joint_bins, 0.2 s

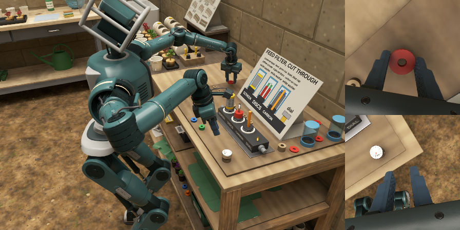R joints 139 67 -119 126 -82 81 56, 405 -268 235, 34 1 -94, 1 -100 -1, 23. L joints 96 50 -112 62 -88 73 70, 571 461 50, 9 15 -98, 85 -53 -1, 36. Torso joints 335. Base. Camera 306 -1074 834, -5 83 -55, 100 3 -4

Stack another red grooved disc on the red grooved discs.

128 128 128 128 128 128 128 53 147 125 120 155 130 136 141 67 128 128 128 128
